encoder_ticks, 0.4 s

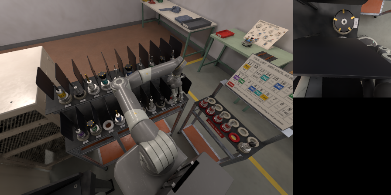R joints 6 94 -94 103 -48 -116 -56, 354 -462 1100, 0 0 -100, -97 24 0, 9, tips 0 -17 175, 30 99 174, 0 15 177, -30 101 174. Torso joints 984. Base. Head -40 52. Camera -3 108 1847, 47 -40 -79, -64 -77 0
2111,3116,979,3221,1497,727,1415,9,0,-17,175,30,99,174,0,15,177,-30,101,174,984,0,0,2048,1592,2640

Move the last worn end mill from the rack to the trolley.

2109,3103,970,3226,1489,719,1417,0,0,6,163,30,94,176,0,-24,156,-30,98,175,985,0,0,2048,1592,2640
